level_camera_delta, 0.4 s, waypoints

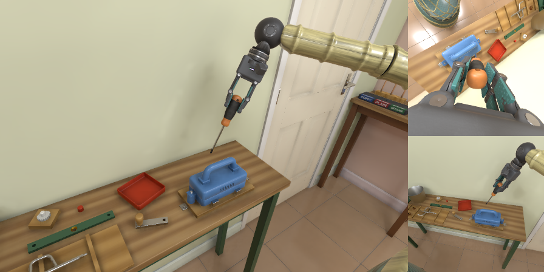R 121 318 707, -35 91 -24, -92 -29 25, 33. Base. Camera 1514, 4 53 84, 100 -7 0

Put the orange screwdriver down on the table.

R566526567449568499467 B500500500
